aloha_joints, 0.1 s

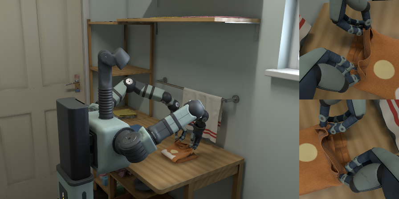R joints 120 16 54 77 48 -36 -46, 535 -65 74, -45 -1 -89, 76 52 -39, 0, tips 14 35 103, 17 48 105, 3 46 104, -11 42 102. L joints 125 11 45 79 34 -40 -37, 529 41 79, -45 1 -89, -74 55 38, 0, tips 14 -35 103, 19 -48 105, 3 -47 105, -11 -42 102. Torso joints 567. Base. Camera -518 -1143 726, 56 79 -25, 82 -58 1
[2.180, 0.193, 0.789, 1.387, 0.592, -0.701, -0.641, 0.00, 0.014, -0.035, 0.103, 0.019, -0.048, 0.105, 0.003, -0.047, 0.105, -0.011, -0.042, 0.102, 2.094, 0.278, 0.949, 1.348, 0.833, -0.628, -0.806, 0.00, 0.014, 0.035, 0.103, 0.017, 0.048, 0.105, 0.003, 0.046, 0.104, -0.011, 0.042, 0.102, 0.567, 0.000, 0.000, 0.000]

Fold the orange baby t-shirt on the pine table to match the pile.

[2.140, 0.161, 0.771, 1.305, 0.587, -0.761, -0.656, 0.00, 0.015, -0.053, 0.095, 0.017, -0.035, 0.100, 0.003, -0.041, 0.102, -0.011, -0.042, 0.102, 2.060, 0.235, 0.922, 1.253, 0.830, -0.699, -0.833, 0.00, 0.015, 0.052, 0.095, 0.017, 0.034, 0.099, 0.003, 0.042, 0.103, -0.011, 0.043, 0.102, 0.567, 0.000, 0.000, 0.000]
